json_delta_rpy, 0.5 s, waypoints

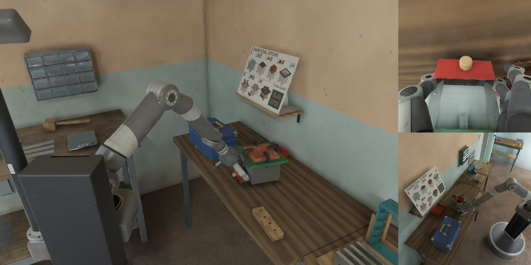R 560 -532 57, 17 -55 -82, 96 28 1, 96, tips 0 -61 176, 30 95 176, 0 58 178, -30 99 175. Base. Camera -728 -425 931, 89 8 -45, 6 -100 -5

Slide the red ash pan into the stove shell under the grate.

{"arm": {"position": {"x": -16.5, "y": 33.6, "z": 30.6}, "rotation": {"roll": -7.1, "pitch": -1.3, "yaw": -0.7}, "grip": 0.51, "thumb": {"thumb_x": 0.0, "thumb_y": 0.1, "thumb_z": 0.0}, "index": {"index_x": 0.0, "index_y": 22.8, "index_z": -13.7}, "middle": {"middle_x": 0.0, "middle_y": -6.4, "middle_z": -0.6}, "ring": {"ring_x": 0.0, "ring_y": 19.3, "ring_z": -13.0}}}
